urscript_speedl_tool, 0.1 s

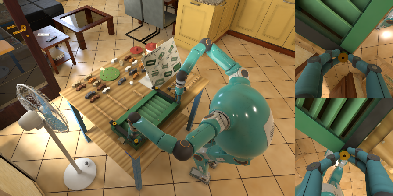R 223 1042 926, 0 100 0, 1 0 100, 16, tips 0 -17 145, 12 16 146, -12 17 146. L -71 1043 587, 0 100 0, 99 0 -15, 17, tips 0 17 145, 12 -17 146, -12 -16 146. Base. Camera 1122, 0 74 67, 100 0 0

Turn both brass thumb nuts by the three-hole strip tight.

speedl(in_tool([-0.001, 0.000, -0.003, 0.01, 0.00, 1.05]), a=5) # right
rq_move(253) # right
set_thumb([0.000, 0.000, 0.000]) # right
set_index([0.000, 0.000, 0.000]) # right
set_middle([0.000, 0.000, 0.000]) # right
speedl(in_tool([-0.001, -0.004, -0.001, 0.01, 0.00, 1.05]), a=5) # left
rq_move(252) # left
set_thumb([0.000, 0.000, 0.000]) # left
set_index([0.000, 0.000, 0.000]) # left
set_middle([0.000, 0.000, 0.000]) # left
set_base([0.000, 0.000, 0.00])
